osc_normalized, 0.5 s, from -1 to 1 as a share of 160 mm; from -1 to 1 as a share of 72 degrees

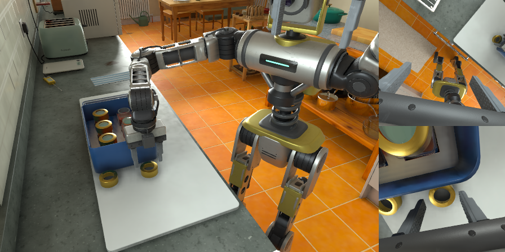R 470 -197 62, 0 -1 -100, -90 43 0, 63. L 369 163 480, 0 0 -100, 0 -100 0, 110. Base. Camera 878 343 615, -62 -56 -54, -67 74 -1

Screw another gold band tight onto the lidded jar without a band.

[0.000, 0.002, -0.171, 0.005, -0.005, 0.000, -0.14, 0.000, 0.000, 0.000, 0.000, 0.000, 0.000, -1.00, 0.000, 0.000, 0.000]
